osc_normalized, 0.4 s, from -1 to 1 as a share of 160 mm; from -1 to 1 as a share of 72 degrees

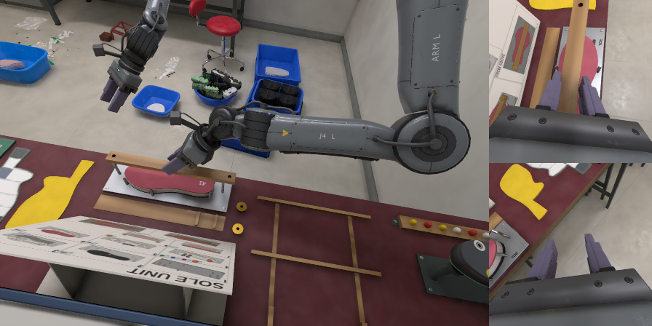R 483 -221 112, 70 0 -72, 0 -100 0, 47. L 451 90 113, 58 -38 -72, -72 -65 -23, 31. Base. Camera 580 458 646, -44 -39 -81, -76 64 10

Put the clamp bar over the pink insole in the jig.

[0.000, 0.000, 0.000, 0.000, 0.000, 0.000, 0.01, 0.057, -0.086, -0.051, 0.000, 0.000, 0.000, 1.00, 0.000, 0.000, 0.000]
